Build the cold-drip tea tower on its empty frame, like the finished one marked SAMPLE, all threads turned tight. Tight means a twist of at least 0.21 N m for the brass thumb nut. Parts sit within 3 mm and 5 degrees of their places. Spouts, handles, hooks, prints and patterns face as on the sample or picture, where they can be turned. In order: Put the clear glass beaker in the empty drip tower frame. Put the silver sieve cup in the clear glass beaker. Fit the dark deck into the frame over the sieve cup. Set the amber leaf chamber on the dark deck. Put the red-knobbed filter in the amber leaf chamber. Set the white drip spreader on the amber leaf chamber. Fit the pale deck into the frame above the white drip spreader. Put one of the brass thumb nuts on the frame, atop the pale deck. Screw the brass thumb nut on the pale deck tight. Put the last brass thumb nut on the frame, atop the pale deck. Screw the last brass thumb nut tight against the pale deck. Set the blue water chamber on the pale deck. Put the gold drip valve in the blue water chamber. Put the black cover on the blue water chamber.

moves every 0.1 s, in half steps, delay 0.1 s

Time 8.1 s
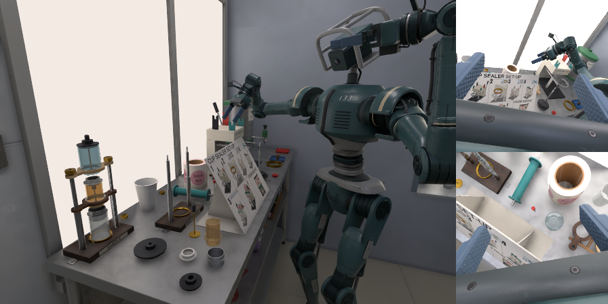C514 R496538547448582476459500591110e543533621 L570473425433509573571481568110e619542387

hold
hold
hold
hold
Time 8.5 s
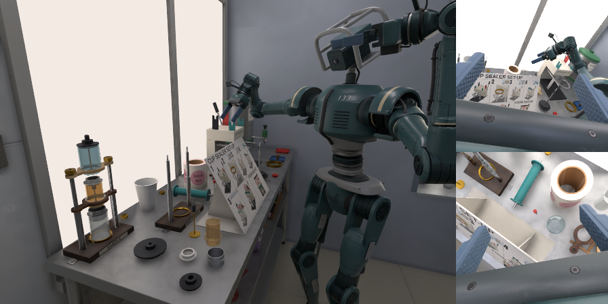C514 R495538546448582476458500591110e541533621 L571473424432509573571481568110e619542387

hold
hold
R493508508
R484518517501504498500
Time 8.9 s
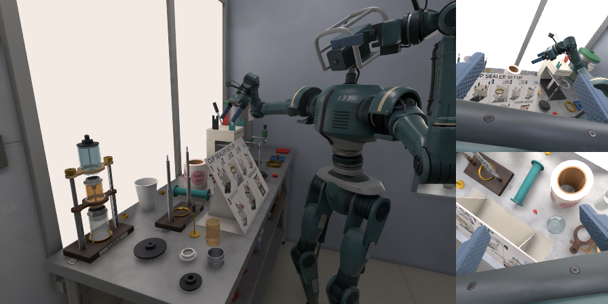C514 R495538546448582476458500591110e541533621 L571473424432509573571481568110e619542387

R470532535499510493500
R461546547498518488500
R456552553498526484500
R457554552499530480500
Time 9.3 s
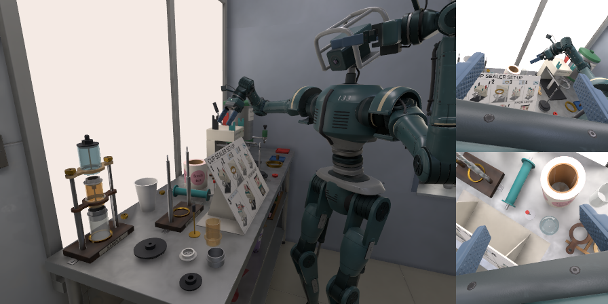C514 R490544553450584479464502593110e546530625 L571473424432509573571481568110e619542387

R457554552499532480500
R458554550499534480472
R460554551498534480500
R461554549498532480500
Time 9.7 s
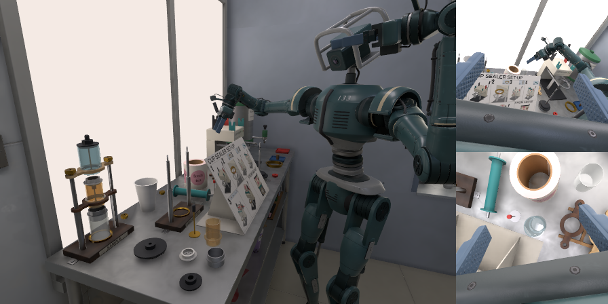C514 R479557565460591490490507599100e546533625 L571473424432509573571481568110e619542387

R461556549499532480500
R461556547499532480500
R463556548499532480500
R464556546499534480500
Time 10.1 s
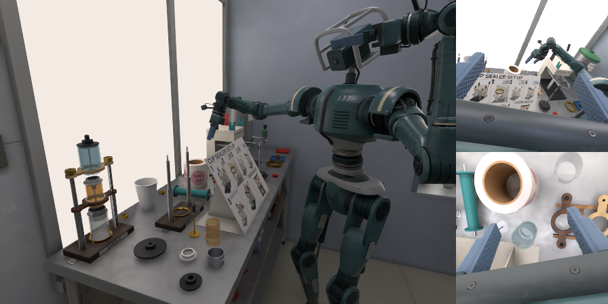C514 R472568574471596495512508599082e543537622 L571473424432509573571481568110e619542387

R465558544499534480500
R464560541499532480500
R466560540499532480500
R469564539499532480500
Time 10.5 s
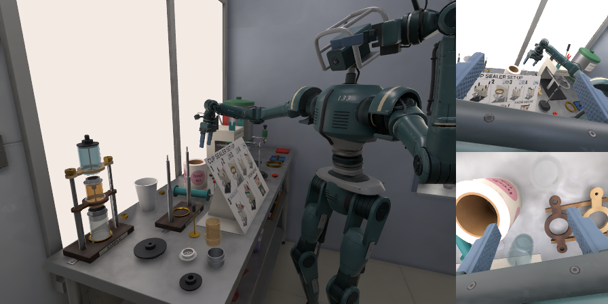C514 R465580583485599499537506593082e538542616 L571473424432509573571481568110e619542387

R472568536499528482500
R474570531499522487500
R483556519500514494500
R492538510501506498500
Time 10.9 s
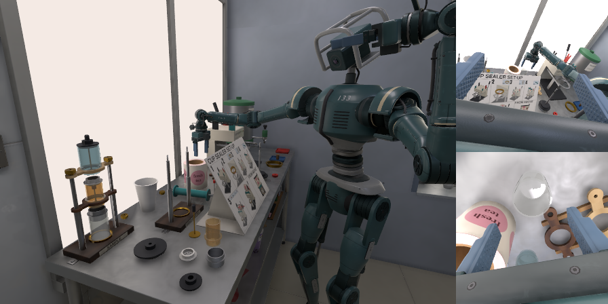C514 R458596591500600499556501583082e532547606 L571473424432509573571481568110e619542387

R497518503
hold
hold
R500500500
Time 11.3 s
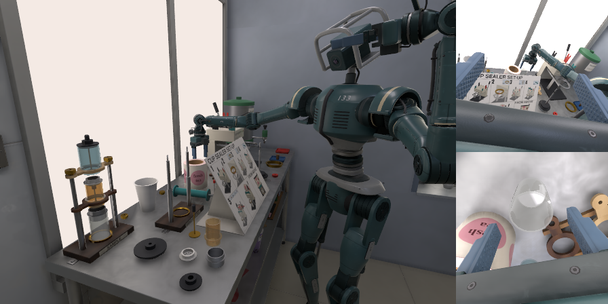C514 R458599592500600500557500582082e532548605 L571473424432509573571481568110e619542387

R500502500
R497512501
R496522500
R496534500
R497540501
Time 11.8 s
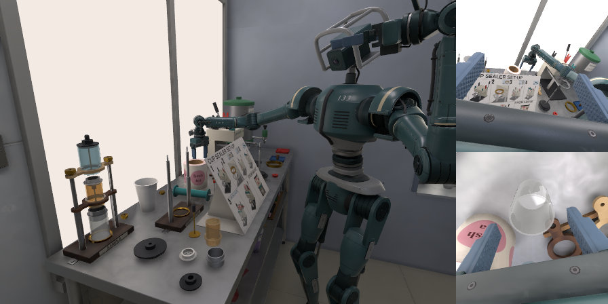C514 R457602592500600500557500582082e531549604 L571473424432509573571481568110e619542387

R499534502
R500522500
hold
hold
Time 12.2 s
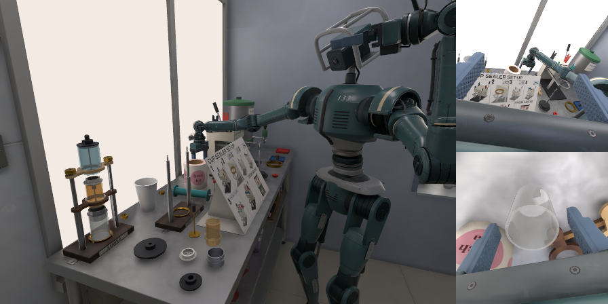C514 R457609592500600500557500582082e531551603 L571473424432509573571481568110e619542387

hold
R499500502500500500471
hold
hold
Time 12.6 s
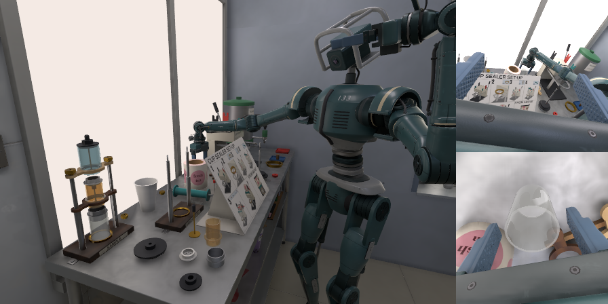C514 R457609592500600500557500582076e531551603 L571473424432509573571481568110e619542387

hold
hold
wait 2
R501500498500500500494
hold
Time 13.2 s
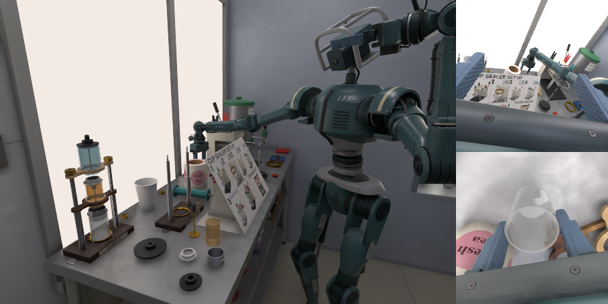C514 R457609592500600500557500582057e531551603 L571473424432509573571481568110e619542387

R500500500
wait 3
R500490500
R500478500
R500460500
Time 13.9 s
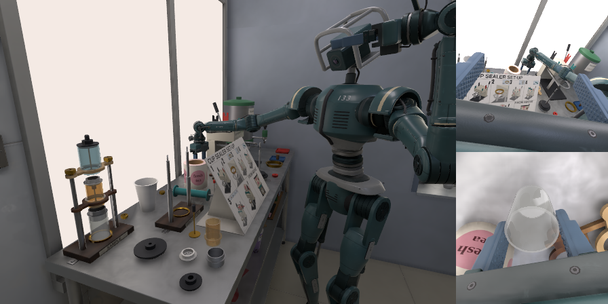C514 R457608592500600500557500582057e531551603 L571473424432509573571481568110e619542387

R500444500
R498434499
R500434500
R500448500
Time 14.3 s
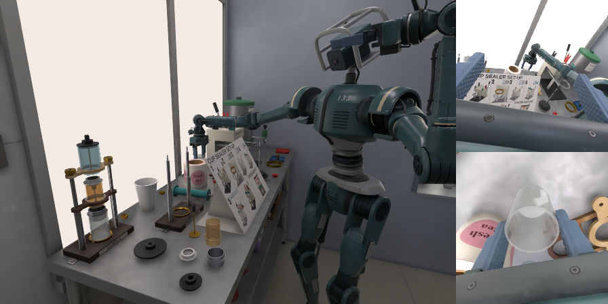C514 R457598592500600500557500582057e531547605 L571473424432509573571481568110e619542387

R500466500
R500486500
hold
hold
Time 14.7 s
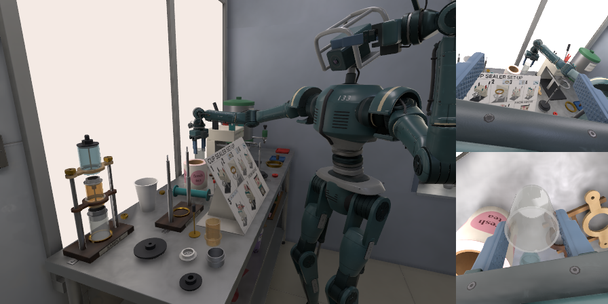C514 R457590592500600500557500582057e530544605 L571473424432509573571481568110e619542387

hold
B501503497
B503507493
B507511487
B510516482
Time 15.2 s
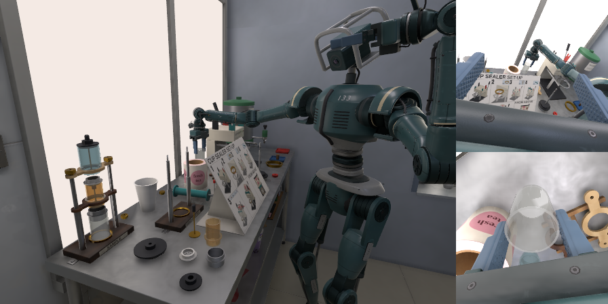C514 R458590593500600500558500581057e532544604 L570473423433509574571481567110e616542385

B513520477
B515524472
B517527468
B519531465
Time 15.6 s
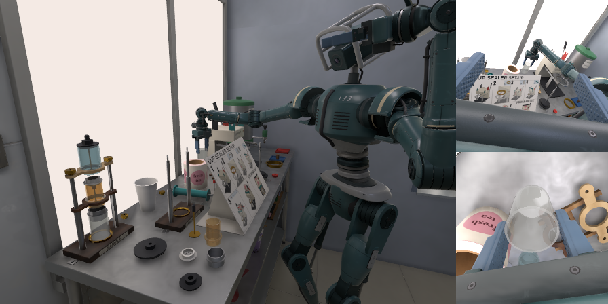C514 R462590594500600500563500578057e536544602 L563473418437509578575481563110e608542377

B521533462
B522535459
B523537457
B523538456
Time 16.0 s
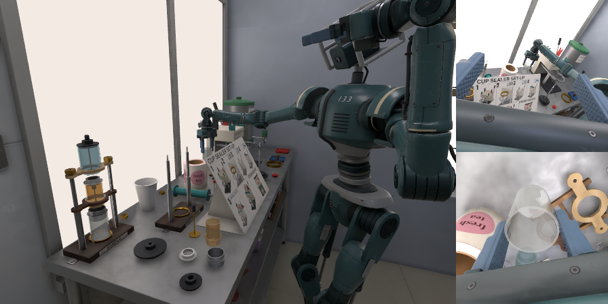C514 R469590596500600500571500570057e543544595 L550473410446509584582481554110e590542364

R500498500 B524538456
B524537456
B524537457
B523535459
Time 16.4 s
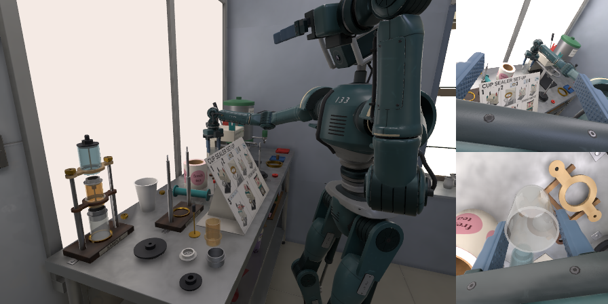C514 R478590597500600500580500560057e551544587 L534473402458509590588481543110e568542352

B521534461
B519531464
B517528467
B516525471
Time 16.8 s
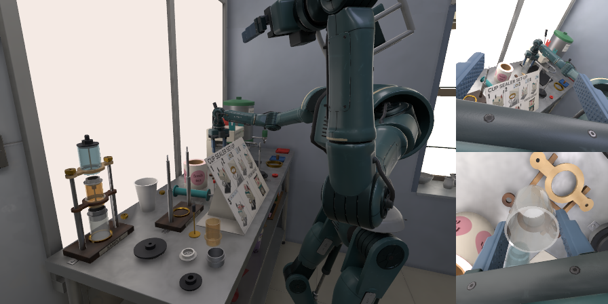C514 R486590597500600500587500550057e559544576 L517473396470509595593481531110e543542341

B513521476
B510517481
B507512486
B505508491
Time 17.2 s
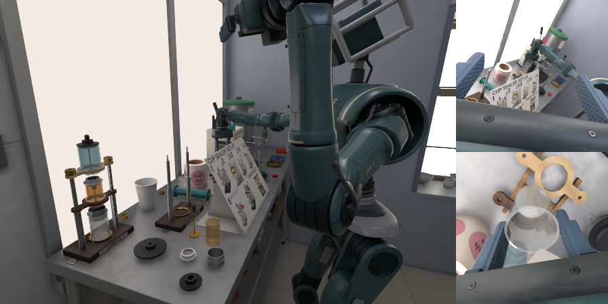C514 R490590596500600500590500544057e561544572 L509473394476509597595481526110e533542338

hold
hold
hold
hold
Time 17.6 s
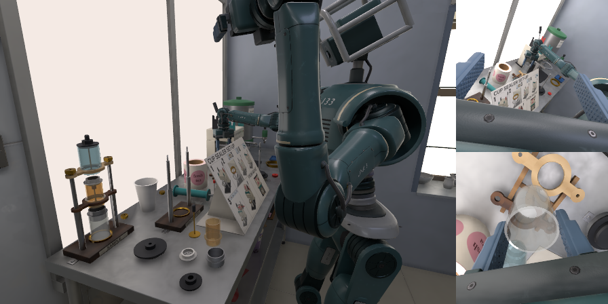C514 R491590596500600500590500543057e561544571 L507473394477509597595481524110e530542338

hold
hold
R500486500
R500470500
